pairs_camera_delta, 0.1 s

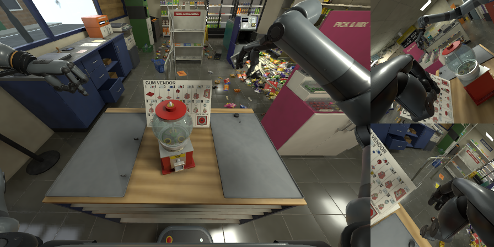R 264 -245 553, 0 61 79, -35 -74 57, 45, tips 17 16 124, 26 78 125, 6 77 124, -13 40 67. L -362 -114 442, 40 57 72, -89 42 16, 0, tips 24 -44 81, 23 -47 124, 6 -44 75, -13 -41 67. Base. Head 0 46. Camera 622, 0 -70 -72

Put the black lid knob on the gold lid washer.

R: position x=+24 y=+2 z=+36 rotation rx=+1.0 ry=+4.5 rz=+5.4 grip=+1 thumb thumb_x=+0 thumb_y=-1 thumb_z=+0 index index_x=+0 index_y=+0 index_z=+0 middle middle_x=+0 middle_y=+1 middle_z=+0 ring ring_x=+0 ring_y=+0 ring_z=-1 | L: position x=+0 y=+0 z=+0 thumb thumb_x=+0 thumb_y=-1 thumb_z=-1 index index_x=+0 index_y=+0 index_z=+0 middle middle_x=+0 middle_y=+0 middle_z=+0 ring ring_x=+0 ring_y=+0 ring_z=+1 | base forward=+0 left=+0 turn_left=+0.0
